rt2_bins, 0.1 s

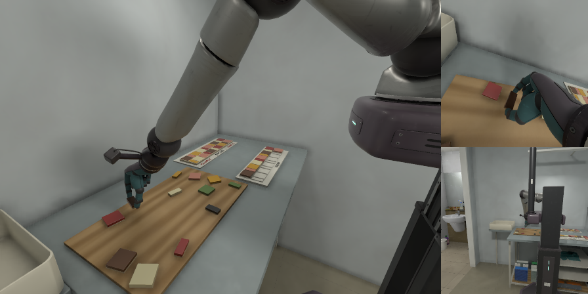R 656 240 868, 8 17 -98, 94 -33 3, 26, tips 15 18 124, 15 74 125, 7 43 64, -9 41 58, -21 41 52. Base. Camera 211 548 1212, 44 -83 -35, -88 -48 2

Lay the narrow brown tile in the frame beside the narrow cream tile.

0 121 110 130 127 127 130 226 128 128 128 128 128 128 128 128 128 128 128 128 128 128 128 128 128 128
